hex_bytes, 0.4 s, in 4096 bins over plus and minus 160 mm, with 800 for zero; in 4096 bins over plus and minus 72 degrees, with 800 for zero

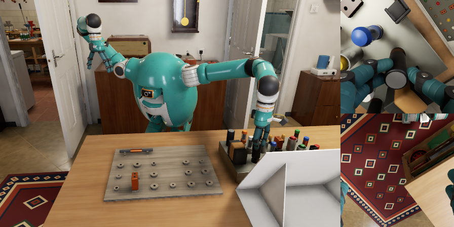R -379 295 1233, 0 100 0, 89 0 -46, 126, tips 0 -75 146, 12 74 147, -12 74 147. L 340 476 764, 2 100 2, -62 3 -78, 20, tips 0 20 145, 12 -13 145, -12 -21 147. Base. Camera 610, 0 41 91, 100 0 0

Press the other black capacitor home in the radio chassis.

8008008008008008000008008008008008008008008008008028068AF819807801F66800800800800800800800800800800800800
